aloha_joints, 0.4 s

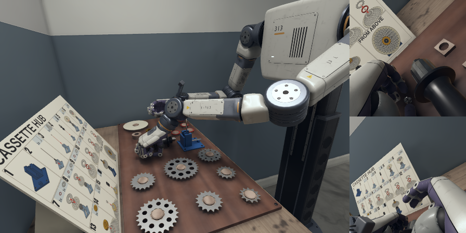R joints -5 24 6 99 103 -33 -2, 552 -238 958, 39 91 -17, 91 -36 18, 52, tips 15 13 124, 24 81 126, 6 81 125, -10 41 66, -21 39 59. L joints 55 -5 -73 52 21 -54 50, 650 -118 826, 4 -1 -100, -96 27 -4, 10, tips 18 -29 106, 18 -65 107, 6 -43 75, -10 -40 66, -22 -39 60. Torso joints 756. Base. Camera 790 477 1210, -37 -87 -34, -91 40 -5
[0.957, -0.093, -1.269, 0.907, 0.368, -0.944, 0.865, 0.10, 0.018, -0.029, 0.106, 0.018, -0.065, 0.107, 0.006, -0.043, 0.075, -0.010, -0.040, 0.066, -0.022, -0.039, 0.060, -0.089, 0.413, 0.100, 1.725, 1.804, -0.571, -0.039, 0.55, 0.015, 0.013, 0.124, 0.024, 0.081, 0.126, 0.006, 0.081, 0.125, -0.010, 0.041, 0.066, -0.021, 0.039, 0.059, 0.756, 0.000, 0.000, 0.000]

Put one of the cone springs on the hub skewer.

[0.956, -0.093, -1.268, 0.906, 0.368, -0.942, 0.865, 0.11, 0.017, -0.029, 0.107, 0.017, -0.064, 0.108, 0.006, -0.043, 0.075, -0.009, -0.040, 0.066, -0.021, -0.039, 0.060, 0.218, 0.447, 0.043, 1.376, 1.857, -0.850, -0.339, 0.47, 0.015, 0.017, 0.124, 0.024, 0.079, 0.126, 0.006, 0.078, 0.125, -0.010, 0.041, 0.066, -0.021, 0.039, 0.059, 0.756, 0.000, 0.000, 0.000]
